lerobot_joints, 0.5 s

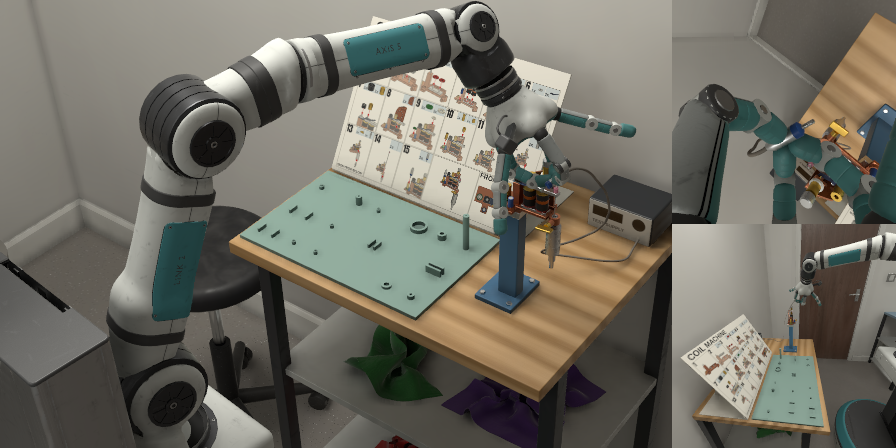R joints 11 12 85 -31 68 -71, 618 -226 291, 18 -51 -84, 41 82 -41, 7, tips 0 -11 131, 111 -36 130, 6 10 132, -6 10 132, -112 -37 130. Torso joints 519. Base. Camera -444 -944 1162, 54 60 -59, 71 -70 -6
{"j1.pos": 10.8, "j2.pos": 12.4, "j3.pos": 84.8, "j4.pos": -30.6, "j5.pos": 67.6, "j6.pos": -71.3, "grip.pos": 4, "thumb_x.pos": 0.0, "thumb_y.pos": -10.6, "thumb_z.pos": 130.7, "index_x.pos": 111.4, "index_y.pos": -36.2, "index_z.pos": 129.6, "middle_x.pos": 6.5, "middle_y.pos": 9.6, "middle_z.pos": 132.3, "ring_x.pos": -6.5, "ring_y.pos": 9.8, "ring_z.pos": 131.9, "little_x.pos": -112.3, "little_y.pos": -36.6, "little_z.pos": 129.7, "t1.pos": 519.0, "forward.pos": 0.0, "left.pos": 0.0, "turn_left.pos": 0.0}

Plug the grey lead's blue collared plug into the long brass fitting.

{"j1.pos": 6.1, "j2.pos": 13.1, "j3.pos": 84.3, "j4.pos": -40.1, "j5.pos": 68.5, "j6.pos": -56.1, "grip.pos": 0, "thumb_x.pos": 0.0, "thumb_y.pos": 0.2, "thumb_z.pos": 122.2, "index_x.pos": 111.7, "index_y.pos": -36.2, "index_z.pos": 129.4, "middle_x.pos": 1.4, "middle_y.pos": 2.2, "middle_z.pos": 126.0, "ring_x.pos": -1.5, "ring_y.pos": 2.4, "ring_z.pos": 125.7, "little_x.pos": -113.5, "little_y.pos": -36.7, "little_z.pos": 128.4, "t1.pos": 519.0, "forward.pos": 0.2, "left.pos": 0.0, "turn_left.pos": 0.0}
